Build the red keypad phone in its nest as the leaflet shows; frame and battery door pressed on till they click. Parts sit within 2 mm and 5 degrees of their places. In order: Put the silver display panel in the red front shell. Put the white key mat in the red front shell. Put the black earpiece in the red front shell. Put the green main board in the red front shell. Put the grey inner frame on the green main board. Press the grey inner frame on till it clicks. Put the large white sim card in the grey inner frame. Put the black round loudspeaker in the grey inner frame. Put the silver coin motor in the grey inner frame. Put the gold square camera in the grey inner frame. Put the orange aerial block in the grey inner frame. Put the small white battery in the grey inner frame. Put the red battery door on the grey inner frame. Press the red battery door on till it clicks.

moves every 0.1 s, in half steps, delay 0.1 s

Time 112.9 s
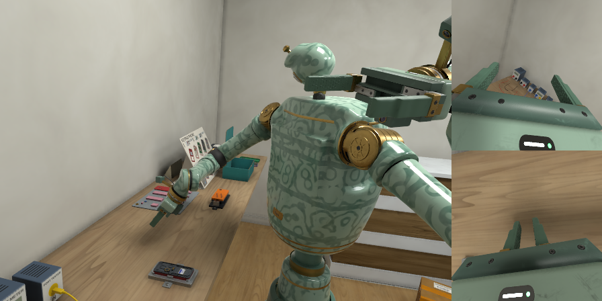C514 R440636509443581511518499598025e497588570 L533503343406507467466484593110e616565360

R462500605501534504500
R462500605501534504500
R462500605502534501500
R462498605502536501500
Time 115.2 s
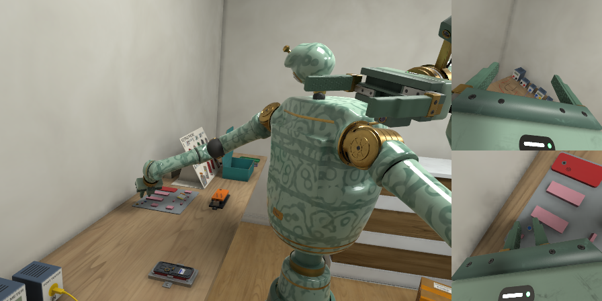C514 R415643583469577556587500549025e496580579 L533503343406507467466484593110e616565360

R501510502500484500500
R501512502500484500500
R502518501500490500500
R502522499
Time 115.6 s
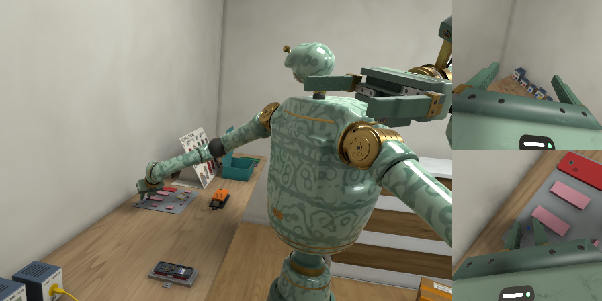C514 R415646584463577553582500557025e498581581 L533503343406507467466484593110e616565360

R499514498501498502500
hold
R501500502500500500500
hold
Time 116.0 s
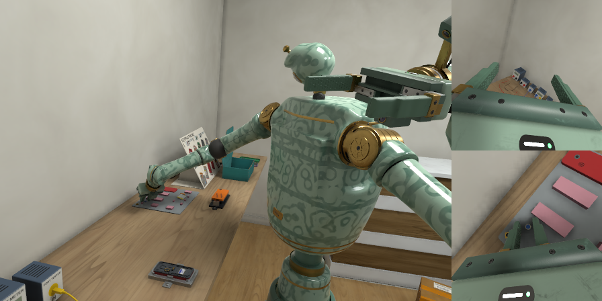C514 R415649583462576552581500559025e498581581 L533503343406507467466484593110e616565360

R500498500500500500484
hold
hold
hold
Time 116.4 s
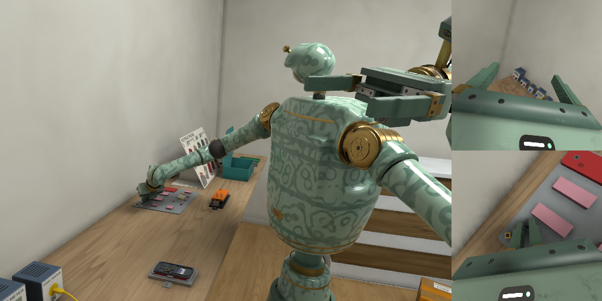C514 R415649583462576552581500558011e498581581 L533503343406507467466484593110e616565360

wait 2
R500478500500498500500
R501454498500494500500
R505442486500484500500
R509444473500472500500
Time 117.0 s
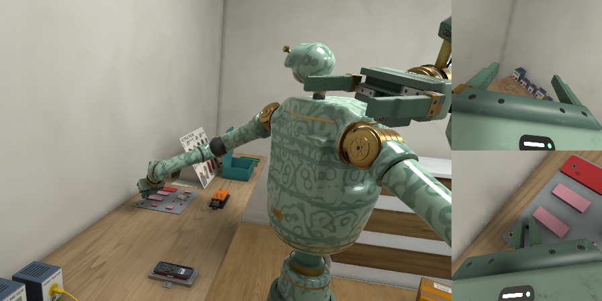C514 R415641582459576550577500563011e499578586 L533503343406507467466484593110e616565360

R517464448500466500500
R527488422499464498500
R532500411499462498500
R532500411500462500500
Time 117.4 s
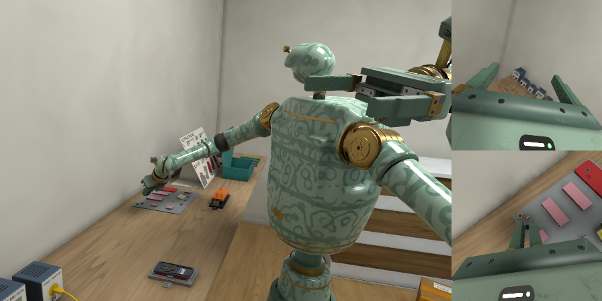C514 R420636567447577537557500582011e502576591 L533503343406507467466484593110e616565360

R532500411500462500500
R532500411500462500500
R534500410500464500500
R534500410500464500500
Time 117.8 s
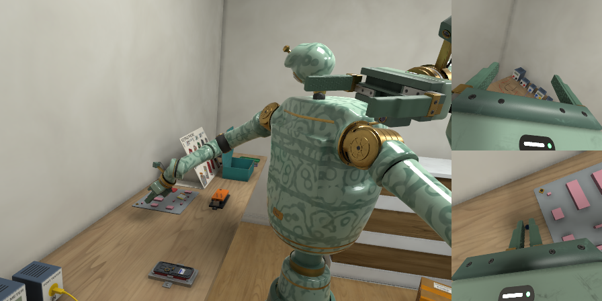C514 R426636550440576523535499594011e503577592 L533503343406507467466484593110e616565360

R534500410500462500500
R534500410500462500500
R536500410499464498500
R534498412500464500500
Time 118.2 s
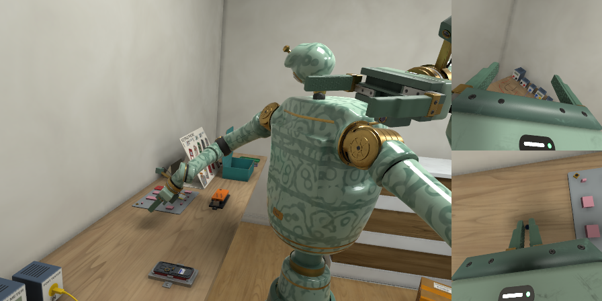C514 R435636527436577504504498600011e503581588 L533503343406507467466484593110e616565360

R536498410500462500500
R536498410500462500500
R536498412498462501500
R536500412498462501500
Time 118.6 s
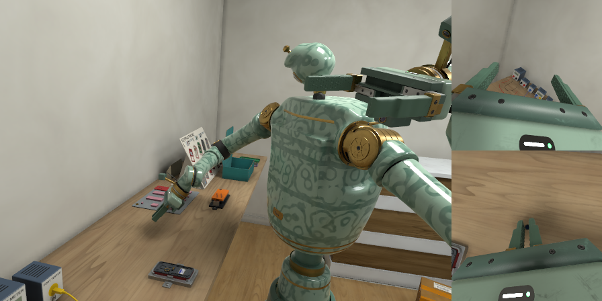C514 R442636507437577485475498597011e501584582 L533503343406507467466484593110e616565360

R536500412500464500500
R538498411500464500500
R538498411500462500500
R540500411499462498500
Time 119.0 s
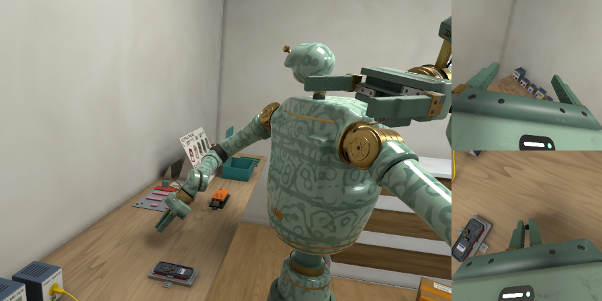C514 R451636487444577469449498586011e498586574 L533503343406507467466484593110e616565360

R538498411499464498500
R539498413500464500500
R541498413498462501500
R541500414498462501500
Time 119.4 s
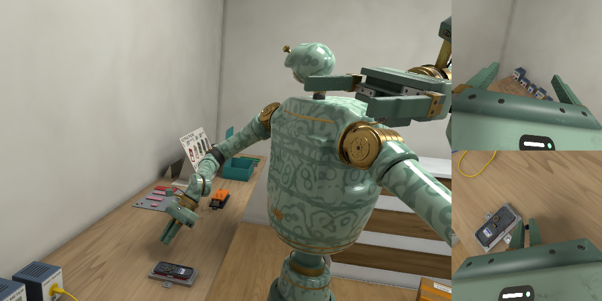C514 R459636467455577455427498568011e494587563 L533503343406507467466484593110e616565360

R534508427500464500500
R528518441500468500500
R516530467500478500500
R508536490500490500500
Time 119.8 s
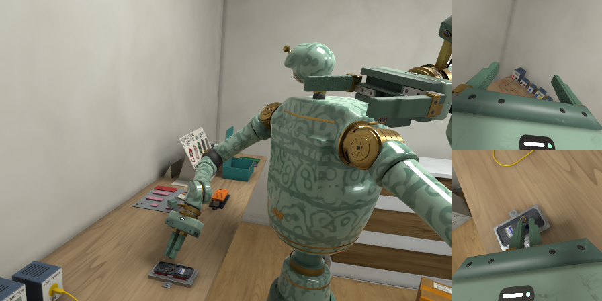C514 R465640454466577446413497550011e492587555 L533503343406507467466484593110e616565360

R502524501
hold
hold
hold
hold
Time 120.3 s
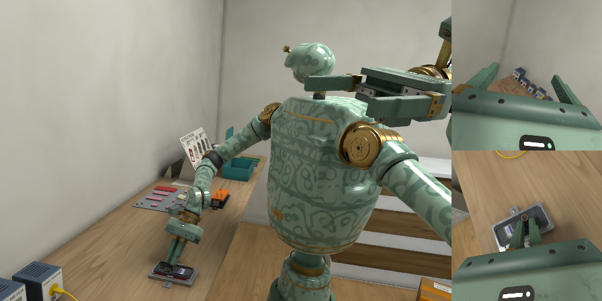C514 R465644454467577445413497549011e492588555 L533503343406507467466484593110e616565360

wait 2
R498500501499500498500
hold
R499502502
R501504502
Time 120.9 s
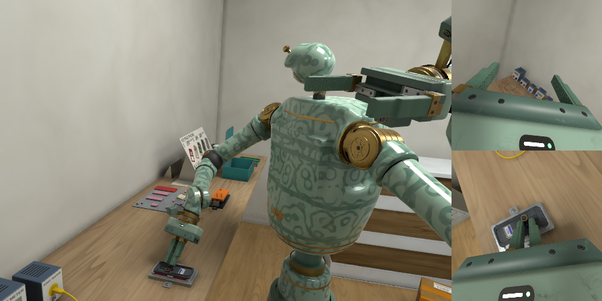C514 R465644455468577445413498549011e492588555 L533503343406507467466484593110e616565360

hold
hold
R500500500
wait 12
R502500501
hold
hold
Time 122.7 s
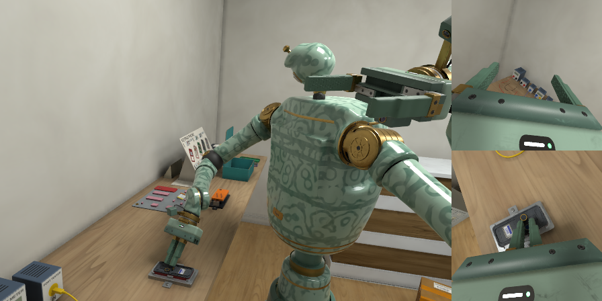C514 R465645455468577445413498549011e492588555 L533503343406507467466484593110e616565360

R500498500
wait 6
R500500500500500500507
hold
hold
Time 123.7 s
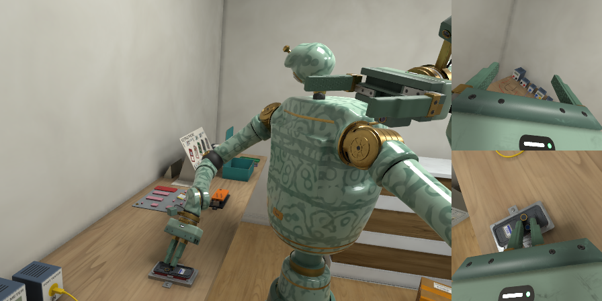C514 R465645455468577445413498549018e492588555 L533503343406507467466484593110e616565360

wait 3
R501494502
R501490502
R500492500
R499498498499500498482
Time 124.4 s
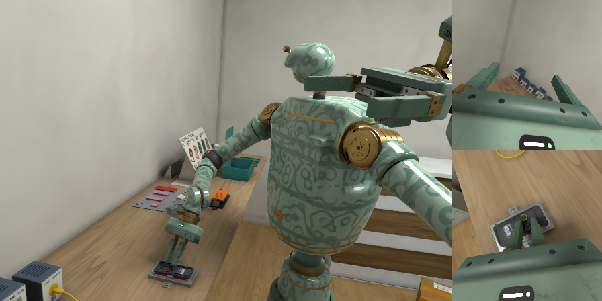C514 R465643455468577445413498549018e492588555 L533503343406507467466484593110e616565360

hold
hold
R502500499
hold
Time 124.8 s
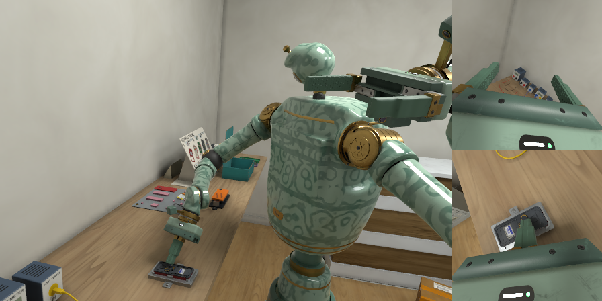C514 R465643454468577445413499549000e492588555 L533503343406507467466484593110e616565360

R500500500
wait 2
R500504500
R500510500
R501512502
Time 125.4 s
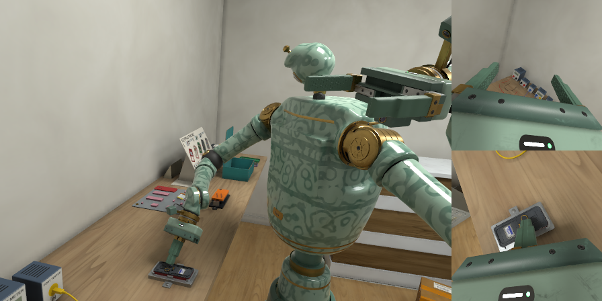C514 R465644454468577445413499549000e492588555 L533503343406507467466484593110e616565360

R501512502500500500500
R501512502
R501512502
hold
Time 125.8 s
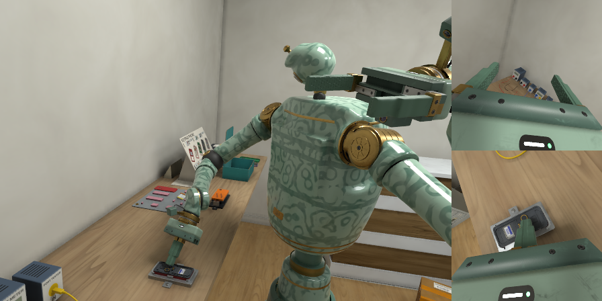C514 R465644454468577444413499549000e492588555 L533503343406507467466484593110e616565360

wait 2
R500494500
R501490502502500499500
R500490500
hold
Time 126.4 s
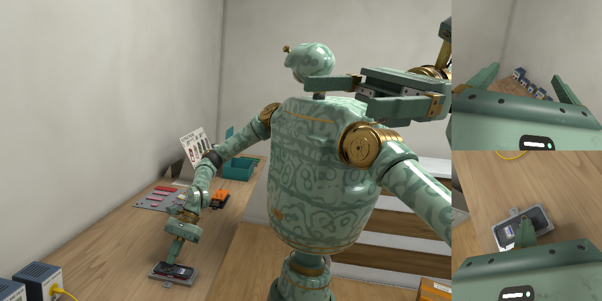C514 R465643454468577445413499549000e492588555 L533503343406507467466484593110e616565360

hold
hold
R500478500500502500500
R497460505500506500500
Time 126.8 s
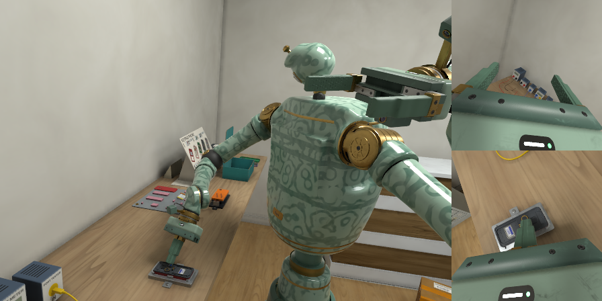C514 R465641454468577445413499549000e491587555 L533503343406507467466484593110e616565360

R485466529501516498500
R475482552503528495510
R464494566503534495507
R461500572503536495500
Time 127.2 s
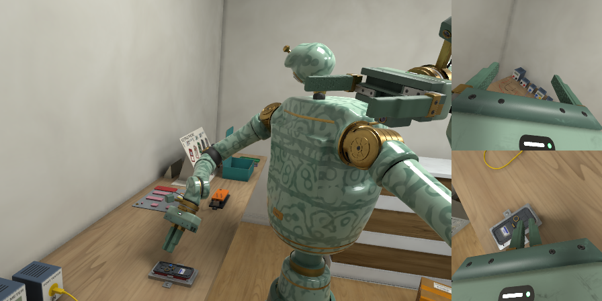C514 R460636464460579453424500565004e491585561 L533503343406507467466484593110e616565360

R460500575503536497500
R460502577503536497504
R460502577503536495500
R460500577503536495503
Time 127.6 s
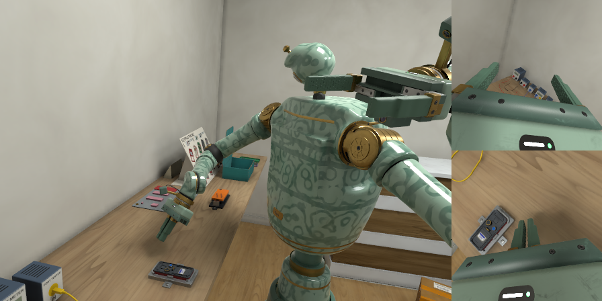C514 R451636481452581466444501583006e493584569 L533503343406507467466484593110e616565360

R460500577503536495500
R460500577503536497500
R462502576503536497500
R462502576503536495503
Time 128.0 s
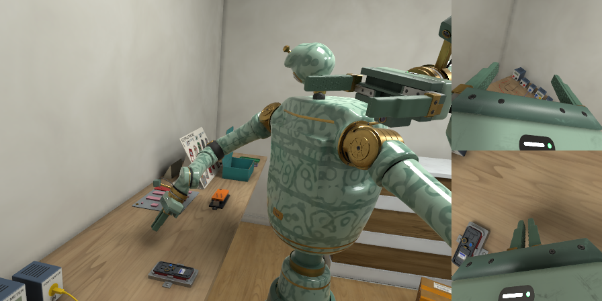C514 R442637498447583482469501595008e495581575 L533503343406507467466484593110e616565360

R462500576503536495500
R462500576501536496500
R464500576501536496500
R463500578501536496500
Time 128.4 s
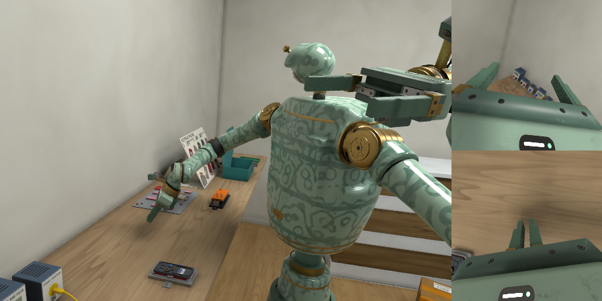C514 R434637515447585497496501600011e495579580 L533503343406507467466484593110e616565360

R464500576501536496500
R464500576501536496503
R466500573499536496500
R466500575499536496500
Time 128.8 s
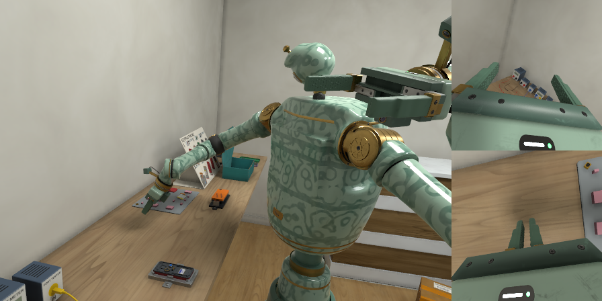C514 R426637532451587511524501597014e495576582 L533503343406507467466484593110e616565360

R466500575498536494500
R464500574497536497500
R464500574497536497500
R466500575499536496500
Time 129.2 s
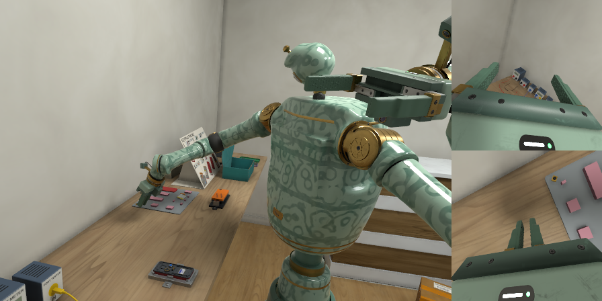C514 R418637548459589522550502587014e494574583 L533503343406507467466484593110e616565360

R468498575499536496503
R468498573499536496500
R466500573499536496500
R465502571499534496500
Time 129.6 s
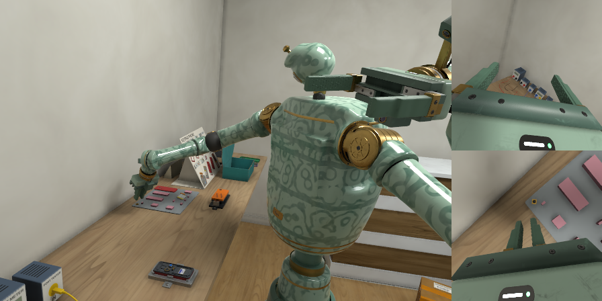C514 R411637565470590531572501570017e491573579 L533503343406507467466484593110e616565360

R471508562497534497500
R479518547498532499500
R490530525499520498500
R498534507500508500500
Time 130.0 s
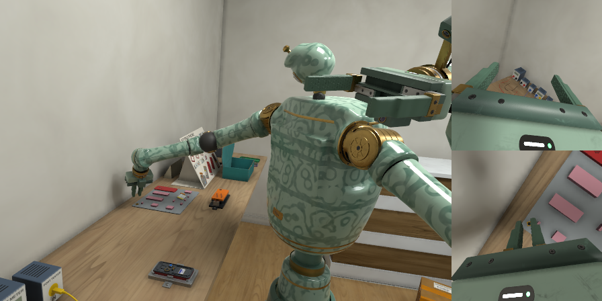C514 R407641575479592534585500552017e487573570 L533503343406507467466484593110e616565360

R500522500
hold
hold
hold
R500500500
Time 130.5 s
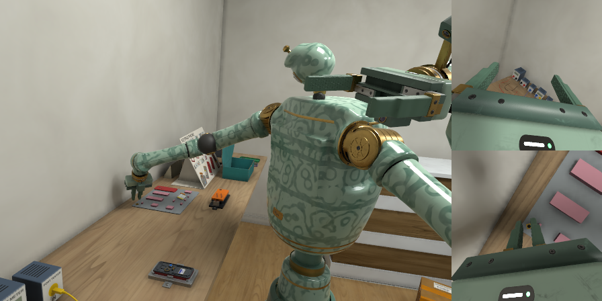C514 R407644575479591535586500552017e486574569 L533503343406507467466484593110e616565360

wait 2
R502510501500498500500
R503520503500496500500
R501524502
R500520500
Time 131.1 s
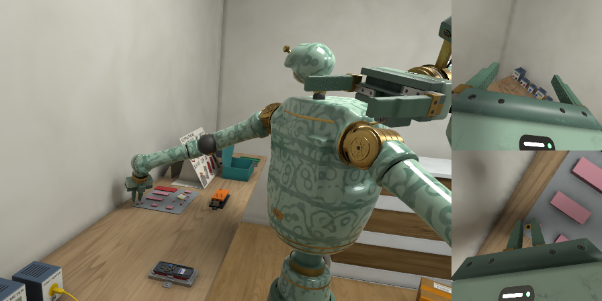C514 R407647576479591534585500553017e486575567 L533503343406507467466484593110e616565360

R500510500
hold
hold
R500500500500500500492
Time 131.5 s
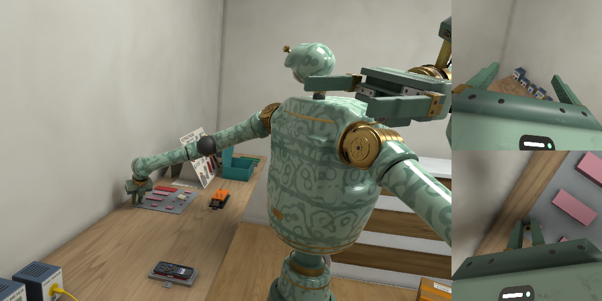C514 R407649576478591534585500553017e486575566 L533503343406507467466484593110e616565360

hold
hold
hold
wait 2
R501476502500498500500
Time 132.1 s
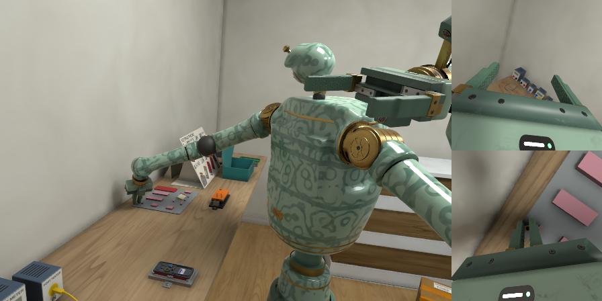C514 R407650576479591534585500553012e486575566 L533503343406507467466484593110e616565360

R503454497
R511444478500492500500
R518446458500486500500
R530466434500484500500
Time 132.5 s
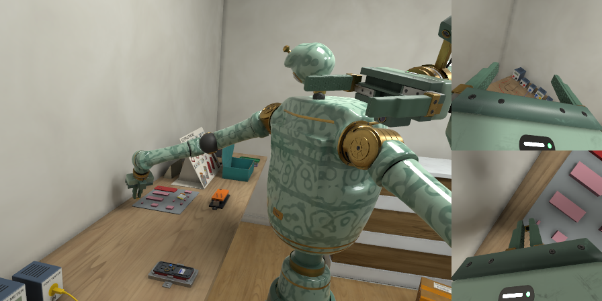C514 R409639571476591533581500558012e489573575 L533503343406507467466484593110e616565360

R539488413500484500500
R543500404499484498500
R544502401499484498500
R544502401499484498500
